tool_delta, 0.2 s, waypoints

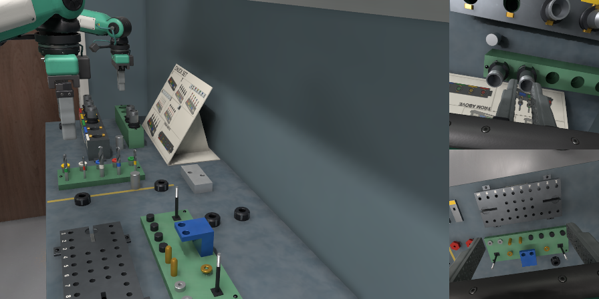R -267 234 671, 0 100 0, -40 0 92, 110. L -360 355 1437, 0 100 -1, -39 0 92, 19. Base. Camera 568, 2 38 93, 100 -6 0

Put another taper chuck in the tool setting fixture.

R499500500 L483506523500500500531 B500500500
